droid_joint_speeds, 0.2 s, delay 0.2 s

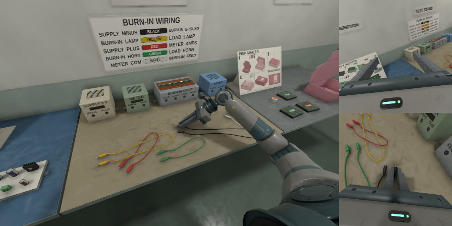R joints 25 49 -14 109 -95 80 -35, 588 -285 20, 29 63 -72, 91 -42 0, 12. L joints 6 42 65 127 -83 84 -19, 442 520 327, 91 -40 -7, -41 -90 -11, 128. Torso joints 628. Base. Head -22 40. Camera 132 -31 542, 71 -28 -65, -37 -93 0

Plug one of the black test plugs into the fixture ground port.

[0.18, 0.05, 0.04, 0.16, -0.12, 0.04, 0.54, 1.00, 0.00, 0.00, 0.00, 0.00, 0.00, 0.00, 0.01, 0.00, -0.002, 0.000, 0.000, 0.00, 0.00, 0.00]
